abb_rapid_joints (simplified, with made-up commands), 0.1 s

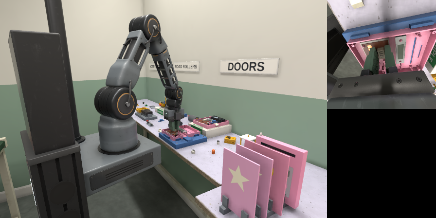R joints -12 26 125 0 28 -66, 416 75 56, 1 0 -100, 98 -22 1, 17. Torso joints 491. Base. Camera -227 -613 385, 62 75 -23, 77 -64 -2
MoveAbsJ [-11.8,25.7,125.5,0.3,28.4,-66.0], v10, fine, tool0;
g_MoveTo 16.7;
Set_torso [491.1];
Set_base [0.0,0.0,0.0];

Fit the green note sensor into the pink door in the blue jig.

MoveAbsJ [-10.9,22.2,125.4,0.3,32.1,-66.8], v150, fine, tool0;
Set_base [-0.1,0.0,0.0];
